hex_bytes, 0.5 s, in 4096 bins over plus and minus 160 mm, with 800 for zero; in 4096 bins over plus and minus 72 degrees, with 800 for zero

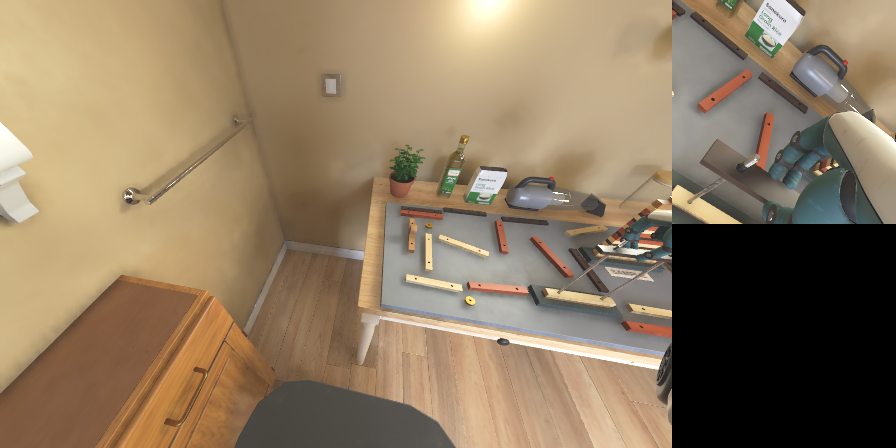R 687 413 325, -1 100 -4, 16 4 99, 17, tips 15 30 124, 23 62 125, 6 61 125, -11 43 56, -22 42 51. Base. Head 12 42. Camera 675, -1 70 71, 100 1 0

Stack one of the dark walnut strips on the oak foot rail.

7FC7FE86B7F4803800FA7800800800800800800800800800800800800800800800800800800800800
